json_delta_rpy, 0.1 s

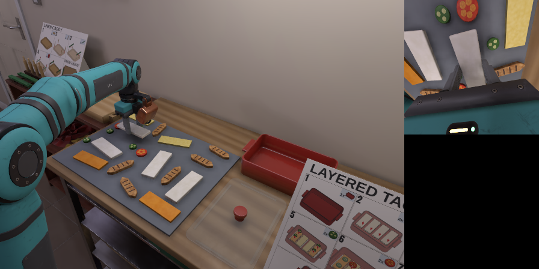R 487 479 54, 0 0 -100, 92 39 0, 47. Camera 208 -360 620, 48 67 -57, 82 -56 3

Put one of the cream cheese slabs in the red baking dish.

{"arm": {"position": {"x": 12.8, "y": -18.0, "z": 12.2}, "rotation": {"roll": 0.0, "pitch": 0.1, "yaw": 1.6}, "grip": 0.40}}
